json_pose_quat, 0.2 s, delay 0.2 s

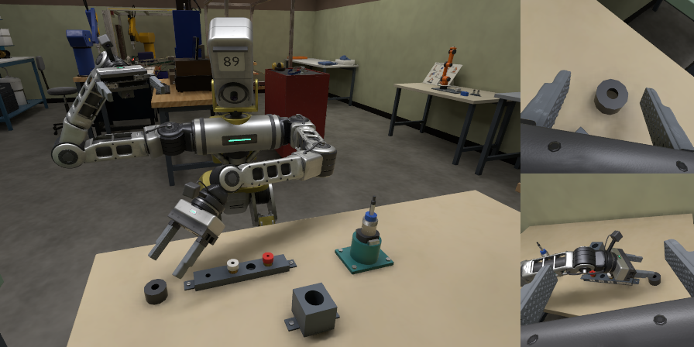R 283 -269 366, 88 41 -22, 42 -91 -3, 110. L 559 -219 79, 50 -65 -57, -79 -61 0, 72. Base. Camera 1049 -140 484, -89 20 -42, 22 98 0
{"right": {"position": [0.283, -0.269, 0.366], "rotation": [0.144, -0.765, -0.158, -0.608], "gripper": 0.110}, "left": {"position": [0.559, -0.219, 0.079], "rotation": [0.204, 0.796, -0.389, 0.417], "gripper": 0.072}, "base": [0.000, 0.000, 0.000]}

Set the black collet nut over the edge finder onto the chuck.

{"right": {"rotation": [0.145, -0.765, -0.158, -0.608]}, "left": {"position": [0.558, -0.241, 0.057], "rotation": [0.209, 0.788, -0.404, 0.415]}}
